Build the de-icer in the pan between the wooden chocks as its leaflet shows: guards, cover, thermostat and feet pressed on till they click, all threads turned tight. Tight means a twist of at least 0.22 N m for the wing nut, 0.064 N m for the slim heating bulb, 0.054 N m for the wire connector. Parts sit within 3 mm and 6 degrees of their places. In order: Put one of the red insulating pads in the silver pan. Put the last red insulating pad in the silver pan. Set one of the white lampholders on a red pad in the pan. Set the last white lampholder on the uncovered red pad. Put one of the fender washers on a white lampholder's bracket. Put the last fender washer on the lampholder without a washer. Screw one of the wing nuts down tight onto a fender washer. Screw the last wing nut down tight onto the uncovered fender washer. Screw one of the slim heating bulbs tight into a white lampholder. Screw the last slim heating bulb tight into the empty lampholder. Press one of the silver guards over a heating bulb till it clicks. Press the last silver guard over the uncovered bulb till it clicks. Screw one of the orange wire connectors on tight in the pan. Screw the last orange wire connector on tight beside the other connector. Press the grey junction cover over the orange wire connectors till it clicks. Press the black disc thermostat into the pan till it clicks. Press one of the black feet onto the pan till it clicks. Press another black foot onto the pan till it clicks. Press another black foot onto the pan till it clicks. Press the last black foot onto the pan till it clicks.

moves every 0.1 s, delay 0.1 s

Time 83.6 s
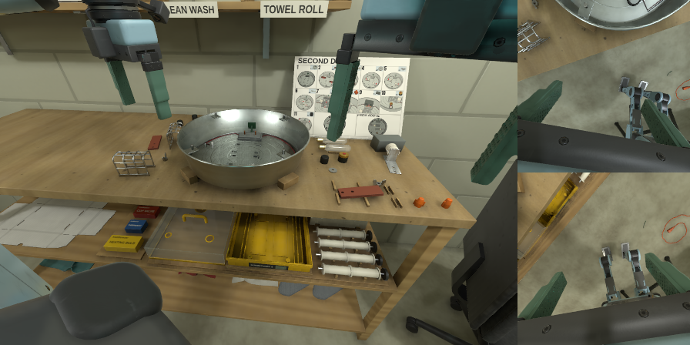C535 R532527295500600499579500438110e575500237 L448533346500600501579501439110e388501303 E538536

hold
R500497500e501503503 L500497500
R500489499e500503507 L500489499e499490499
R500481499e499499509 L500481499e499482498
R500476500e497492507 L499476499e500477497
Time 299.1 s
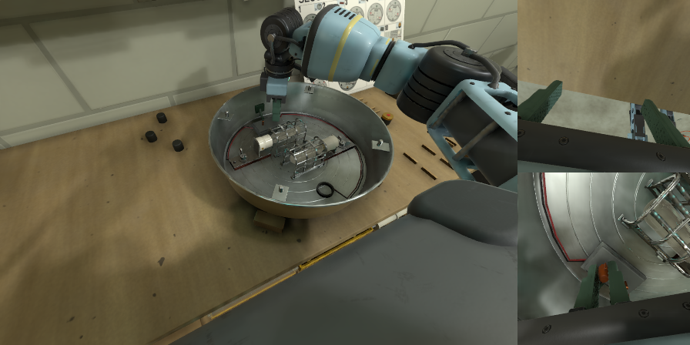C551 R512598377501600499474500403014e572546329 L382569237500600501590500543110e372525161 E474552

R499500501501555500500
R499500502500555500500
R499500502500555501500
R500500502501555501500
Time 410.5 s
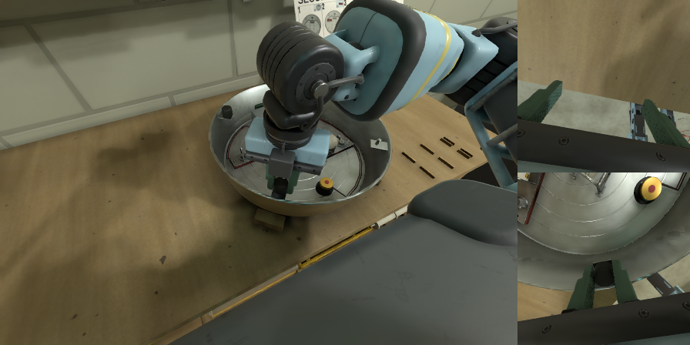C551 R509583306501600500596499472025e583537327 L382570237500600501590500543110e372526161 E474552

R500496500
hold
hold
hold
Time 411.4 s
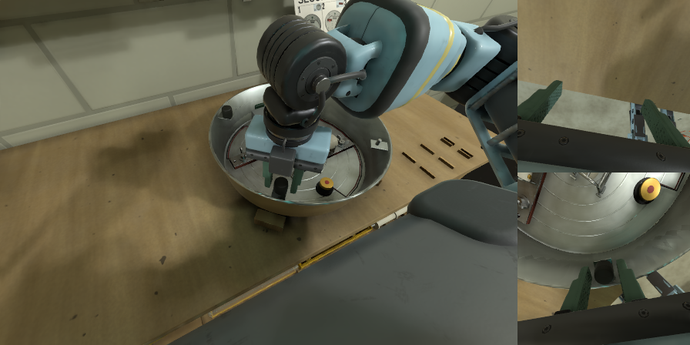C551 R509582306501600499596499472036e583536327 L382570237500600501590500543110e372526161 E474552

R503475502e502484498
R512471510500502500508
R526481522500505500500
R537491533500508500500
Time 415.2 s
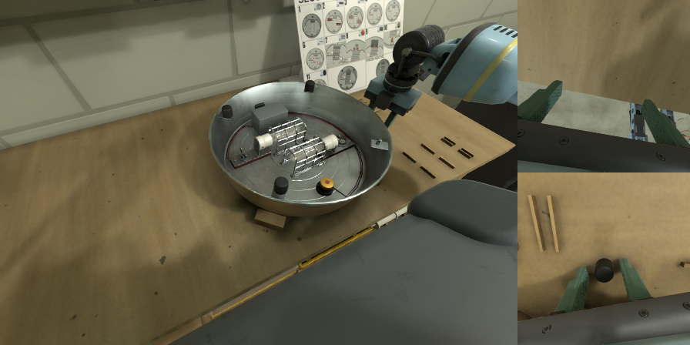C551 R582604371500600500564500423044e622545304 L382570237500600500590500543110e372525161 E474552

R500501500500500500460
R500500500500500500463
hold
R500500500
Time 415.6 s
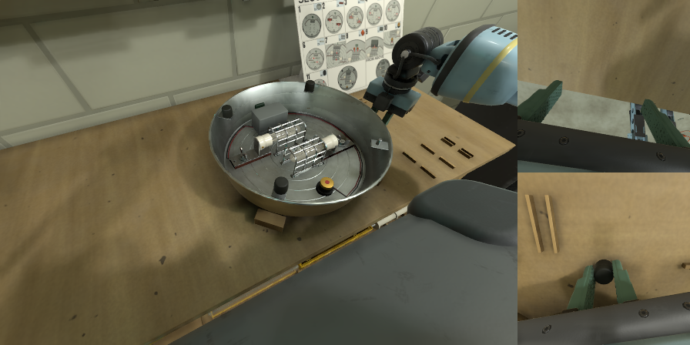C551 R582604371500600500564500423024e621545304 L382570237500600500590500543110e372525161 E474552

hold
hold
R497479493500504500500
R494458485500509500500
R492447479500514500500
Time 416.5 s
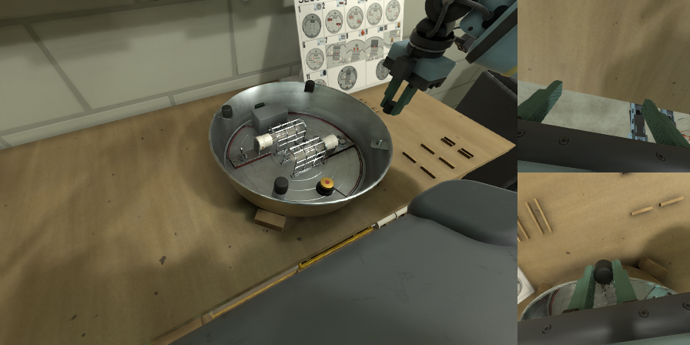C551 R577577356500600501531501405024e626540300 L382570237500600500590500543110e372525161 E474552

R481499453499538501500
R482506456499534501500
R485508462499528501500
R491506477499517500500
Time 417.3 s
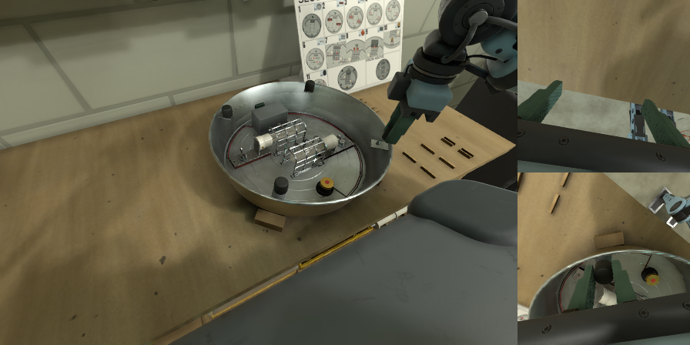C551 R567577333500600500470500405024e631540293 L382570237500600500590500543110e372525161 E474552

R494501501500500501500
R490502503
R493501503
R497501501
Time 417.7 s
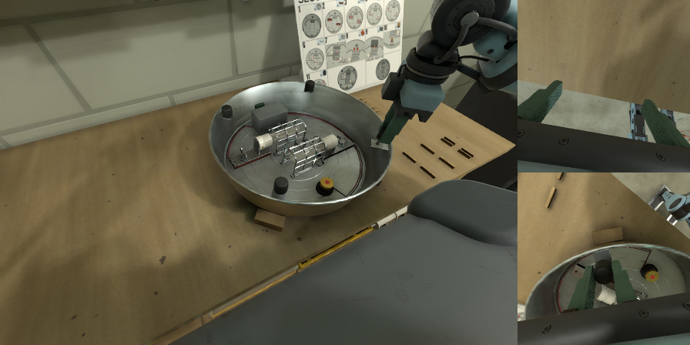C551 R564578334500600500470500405024e629540295 L382570237500600500590500543110e372525161 E474552

R500501500500499500500
R500502500
R500502500
R500503500
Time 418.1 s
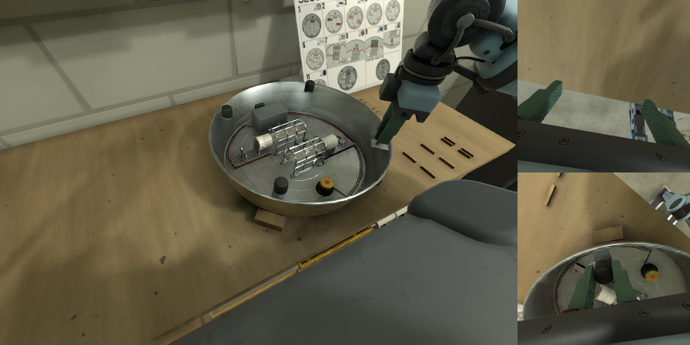C551 R564578334500600500471500404024e629540296 L382570237500600500590500543110e372525161 E474552

R500504500
R500504500
R500503500
hold
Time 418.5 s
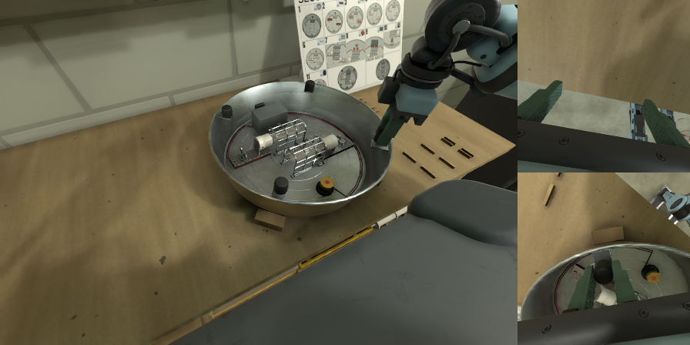C551 R564580334500600500471500404024e629540295 L382570237500600500590500543110e372525161 E474552

hold
hold
R500504500
R500509500
R500509500
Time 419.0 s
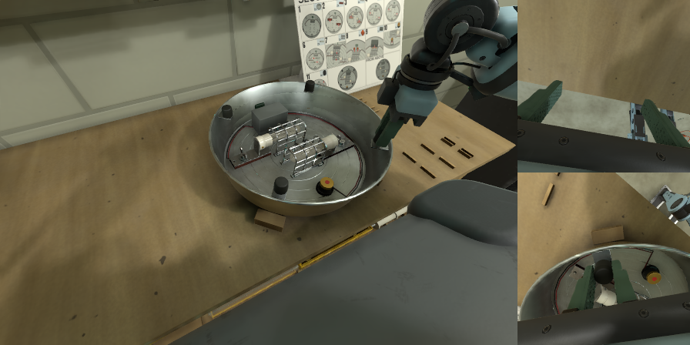C551 R564581334500600500471500404024e629541295 L382570237500600500590500543110e372525161 E474552

R500508500
R500511500
R500512500
R500513500499500500500
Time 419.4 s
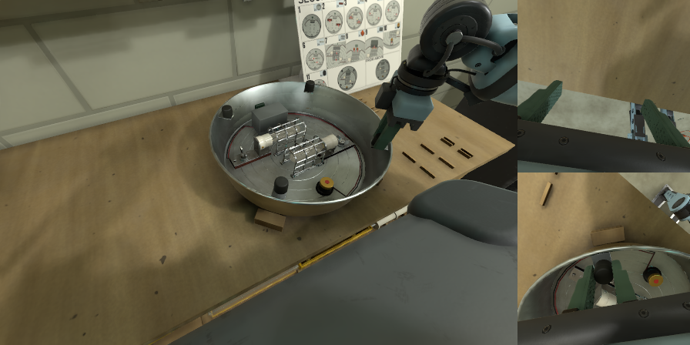C551 R564582335500600501471500404024e630541295 L382570237500600501590500543110e372526162 E474552

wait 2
R500512500
R500508500
R500504500
R500501500
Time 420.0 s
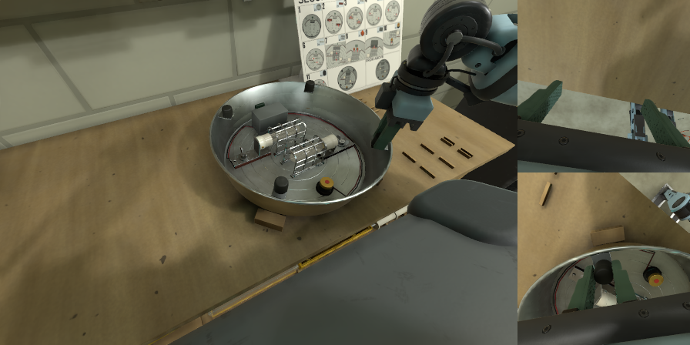C551 R564582335499600500470500405024e630541295 L382570237500600501590500543110e372526161 E474552

R500499500
R500498500
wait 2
R500498500499500500512
hold
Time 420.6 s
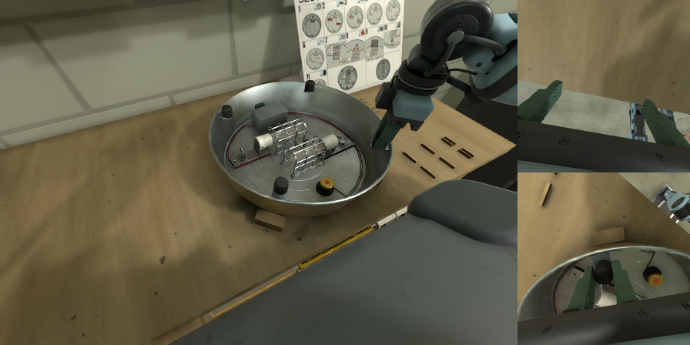C551 R564582334499600500470500405024e629541295 L382569237500600500590500543110e372525161 E474552

hold
hold
R500491499
R501475495
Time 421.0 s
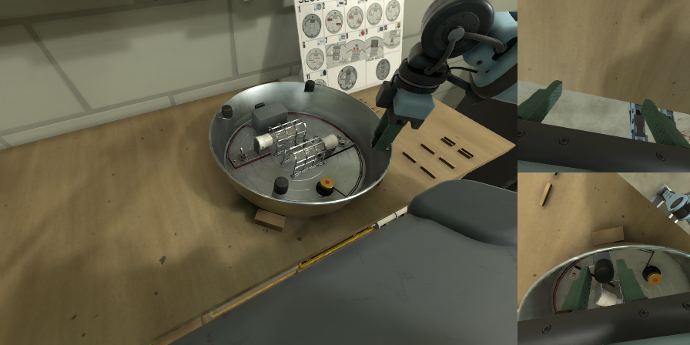C551 R564581334499600499470499405036e629541295 L382570237500600500590500543110e372525161 E474552

R504470487
R508478477501500499500
R508489478
R504496489
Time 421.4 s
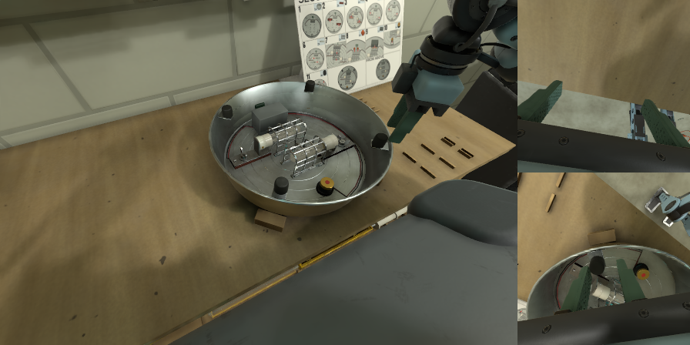C551 R566571329500600500470500405036e631539293 L382570237500600500590500543110e372525161 E474552

hold
hold
hold
hold
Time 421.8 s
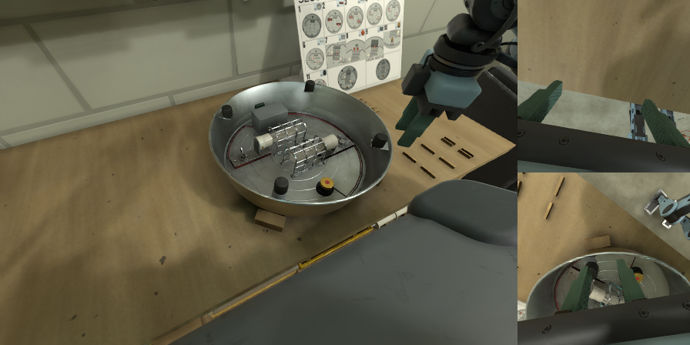C551 R567570326500600500470500405036e632539291 L382570237500600500590500543110e372525161 E474552

hold
hold
hold
hold
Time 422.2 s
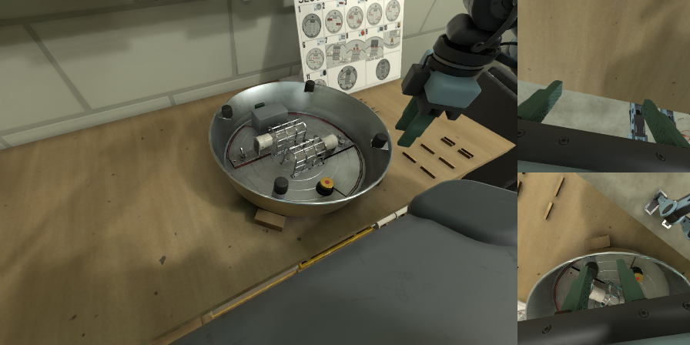C551 R567570326500600500470500405036e632539292 L382570237500600500590500543110e372525161 E474552

hold
hold
hold
hold
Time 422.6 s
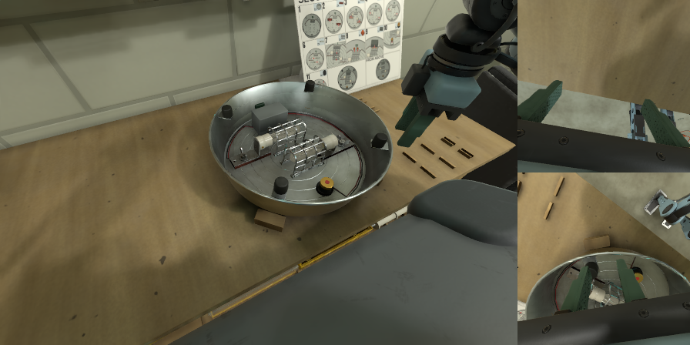C551 R567570326500600500470500405036e632539292 L382570237500600500590500543110e372525161 E474552

done
